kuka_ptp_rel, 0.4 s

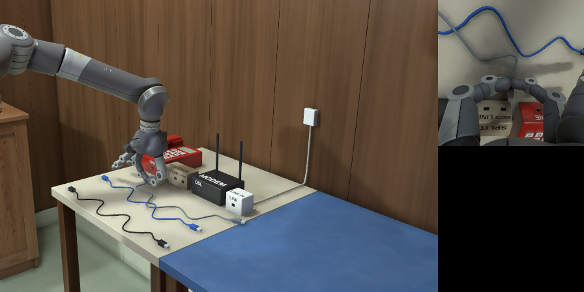R joints -40 76 -62 78 -83 -81 81, 715 89 801, 2 9 -100, 1 100 9, 0, tips 0 -12 158, 30 126 155, 0 8 161, -30 126 156. Torso joints 762. Base. Camera -274 -1014 1409, 73 61 -31, 65 -76 3

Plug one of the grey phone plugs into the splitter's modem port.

PTP_REL {A1 -2.66, A2 0.35, A3 -2.09, A4 2.15, A5 -0.63, A6 3.24, A7 2.08}
